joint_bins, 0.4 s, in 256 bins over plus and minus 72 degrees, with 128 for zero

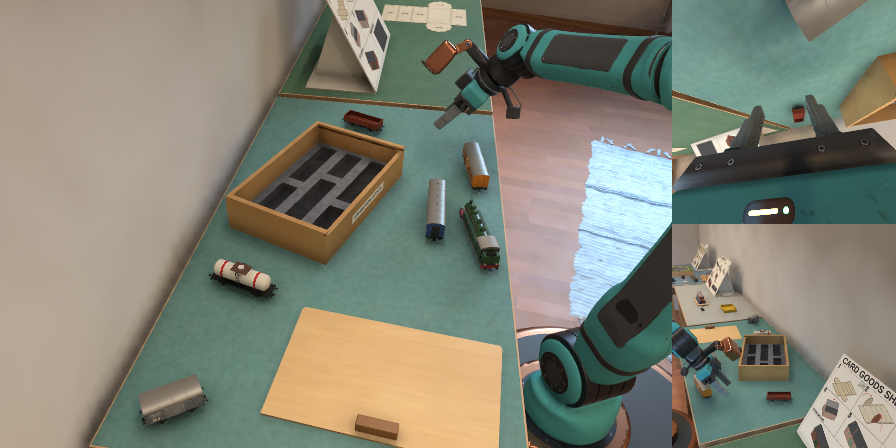R joints 61 -17 124 34 50 -62, 386 -398 74, 58 -17 -79, 29 96 0, 58. Camera 409 764 684, 15 -76 -63, -98 -20 1

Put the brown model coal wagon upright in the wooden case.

116 134 121 123 120 143 135
